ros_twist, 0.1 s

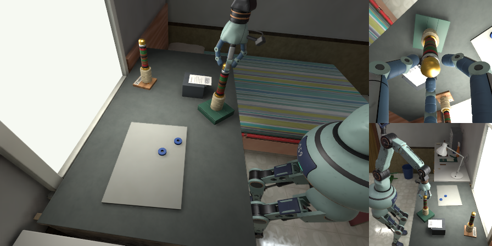R 414 -165 248, 0 0 -100, 86 51 1, 41, tips 0 -29 147, 25 14 147, -25 15 147. Base. Camera 445 460 573, 12 -66 -74, -97 -24 5

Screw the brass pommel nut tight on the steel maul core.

twist: {linear: {x: 0.000, y: 0.000, z: 0.000}, angular: {x: -0.08, y: -0.02, z: 2.14}}
gripper: {position: 0.042}
thumb: {thumb_x: 0.000, thumb_y: 0.000, thumb_z: 0.000}
index: {index_x: 0.000, index_y: 0.000, index_z: 0.000}
middle: {middle_x: 0.000, middle_y: 0.000, middle_z: 0.000}
cmd_vel: {linear: {x: 0.000, y: 0.000}, angular: {z: 0.00}}
